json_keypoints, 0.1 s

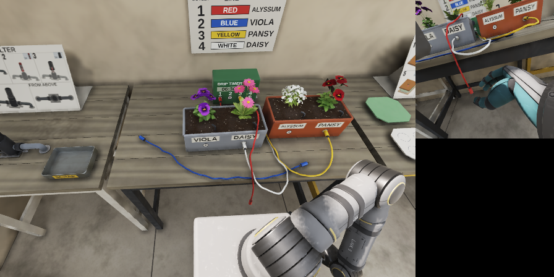R 185 -134 778, 31 80 -51, 93 -37 -1, 24, tips 12 21 104, 20 58 106, 6 58 105. Base. Head -3 53. Camera 12 154 1557, 60 -3 -80, -5 -100 0
{"arm": {"points": [148.3, -229.5, 839.8, 164.7, -125.3, 778.3, 206.0, -141.7, 777.8], "thumb": [12.4, 21.1, 104.3], "index": [20.0, 58.0, 105.5], "middle": [5.8, 58.2, 104.8]}, "base": [0.0, 0.0, 0.000], "head": [-0.050, 0.932]}

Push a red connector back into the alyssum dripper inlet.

{"arm": {"points": [206.0, -226.0, 788.2, 214.3, -113.7, 741.1, 257.0, -126.3, 739.7], "thumb": [12.4, 20.9, 104.3], "index": [20.0, 58.1, 105.5], "middle": [5.8, 58.3, 104.8]}, "base": [0.0, -0.2, 0.000]}
